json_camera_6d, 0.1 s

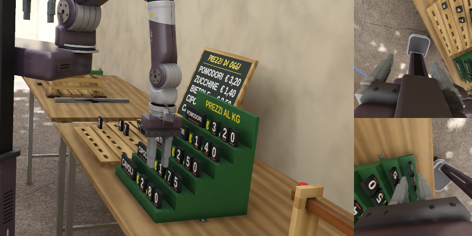R -49 113 1268, -9 97 22, -92 0 -40, 28. L -505 -365 1799, -9 97 22, 92 17 -34, 94. Base. Camera 545, 9 -97 -22
{"right": {"position": [-0.049, 0.113, 1.268], "rotation": [0.385, 0.237, -0.892, -0.918, 0.000, -0.397], "gripper": 0.028}, "left": {"position": [-0.505, -0.365, 1.799], "rotation": [0.371, -0.171, 0.913, 0.924, 0.168, -0.344], "gripper": 0.094}, "base": [0.000, 0.000, 0.000]}

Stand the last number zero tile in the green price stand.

{"right": {"position": [-0.061, 0.085, 1.256], "rotation": [0.386, 0.237, -0.892, -0.918, -0.001, -0.397], "gripper": 0.063}, "left": {"position": [-0.504, -0.365, 1.799], "rotation": [0.371, -0.170, 0.913, 0.924, 0.169, -0.344], "gripper": 0.094}, "base": [0.000, 0.000, 0.000]}
